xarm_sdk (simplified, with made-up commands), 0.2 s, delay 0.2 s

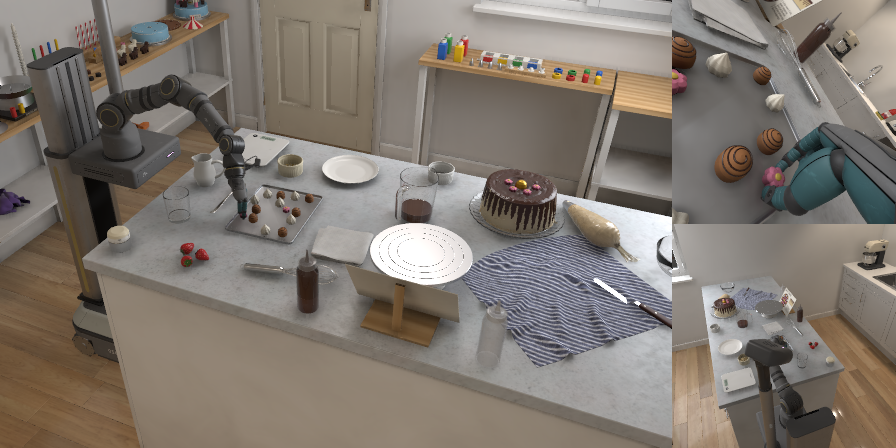R 642 -167 18, 0 0 -100, 56 -83 0, 10, tips 12 22 104, 13 54 105, 6 36 56. Base. Camera 1551 -1644 1162, -31 76 -57, 92 38 1
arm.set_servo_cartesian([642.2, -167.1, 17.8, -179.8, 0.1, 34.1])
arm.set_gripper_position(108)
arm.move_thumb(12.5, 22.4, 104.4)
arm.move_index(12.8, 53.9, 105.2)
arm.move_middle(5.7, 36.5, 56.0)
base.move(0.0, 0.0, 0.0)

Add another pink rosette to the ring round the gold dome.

arm.set_servo_cartesian([639.8, -160.7, 69.8, -179.9, 0.1, 35.1])
arm.set_gripper_position(0)
arm.move_thumb(12.8, 29.7, 102.8)
arm.move_index(13.7, 46.8, 103.4)
arm.move_middle(5.7, 37.0, 54.9)
base.move(0.1, -0.1, 0.0)
